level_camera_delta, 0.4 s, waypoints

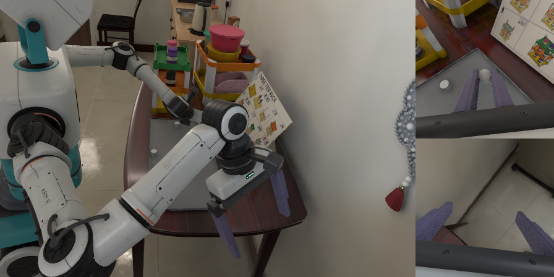R 168 517 429, 41 91 -10, -75 27 -60, 128. L 48 755 1186, 32 64 70, 91 -1 -42, 23. Base. Camera 1626, 7 58 81, 99 -12 0

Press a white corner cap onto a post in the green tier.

R500500500 L506380611501502500489 B500500500
